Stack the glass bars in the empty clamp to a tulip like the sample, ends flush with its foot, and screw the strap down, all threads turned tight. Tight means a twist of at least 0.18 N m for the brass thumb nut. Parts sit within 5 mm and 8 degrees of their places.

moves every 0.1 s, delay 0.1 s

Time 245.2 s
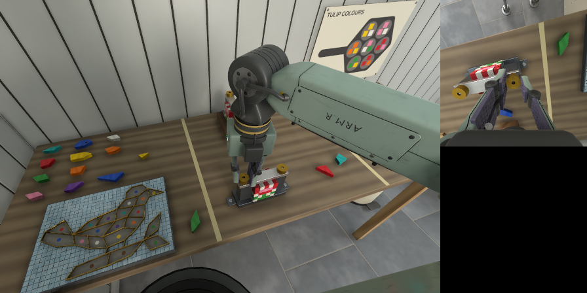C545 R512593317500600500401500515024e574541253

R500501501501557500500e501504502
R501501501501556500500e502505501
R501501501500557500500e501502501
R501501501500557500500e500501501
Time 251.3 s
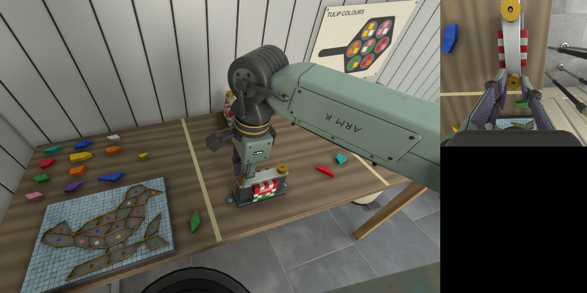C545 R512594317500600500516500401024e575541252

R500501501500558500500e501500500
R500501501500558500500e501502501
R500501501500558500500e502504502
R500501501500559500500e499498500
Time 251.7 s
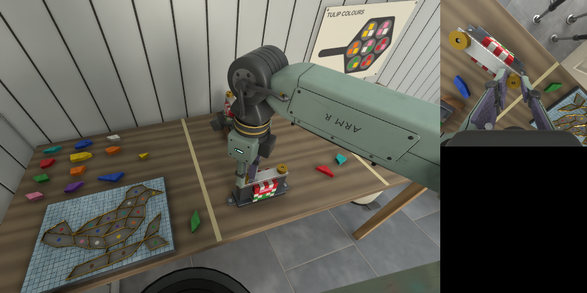C545 R512594317500600500430500429024e575542253

R500501501500559500500e499496498
R500501501501557500500e500501500
R500501501501557500500e501503501
R500501501500557500500e501501500
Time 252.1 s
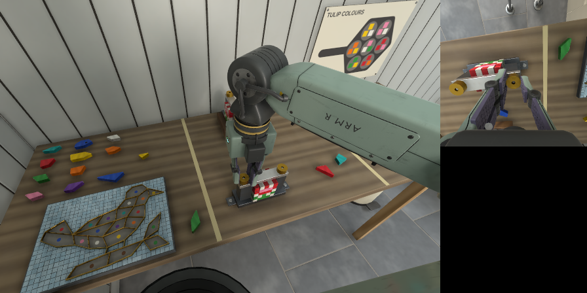C545 R512594317500600500400500504024e575542253

R500501501500559500500e501501500
R500501501500558500500e502504501
R500501501500557500500e500498498
R501501501500557500500e499497498
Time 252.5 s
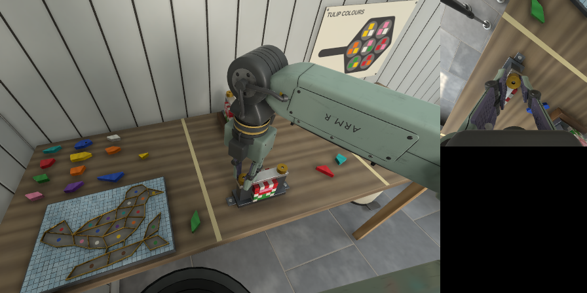C545 R512594317500600500436500577024e575542253

R501501501500557500500e501501500
R501501501500557500500e502503501
R501501501501545500510e502506502
R501501501501524500508
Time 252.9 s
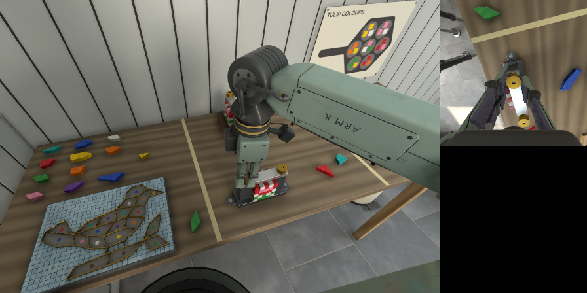C545 R512594317500600500513500599024e575543253

hold
hold
R499500499499487500500
R499500500500465500500
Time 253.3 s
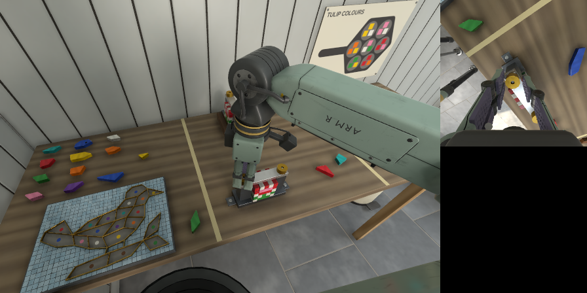C545 R512594317500600500523500597032e575544254

R500500500500449500500
R500500500500444500500e504518510
R500500500500443500500e500502502
R500500500500442499500e500502503
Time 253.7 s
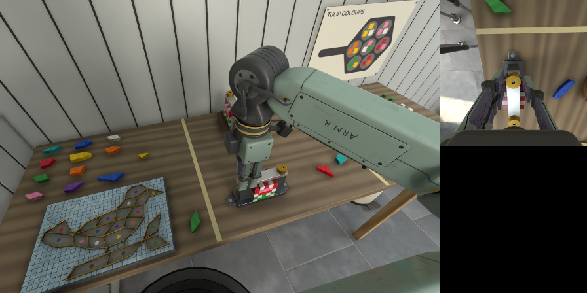C545 R512594317500600500453500588032e577551257

R500500500500443499500e500502503
R499500500500442500500e499498500
R500500500500443500500e500499499
R500500499500444500500e501502500
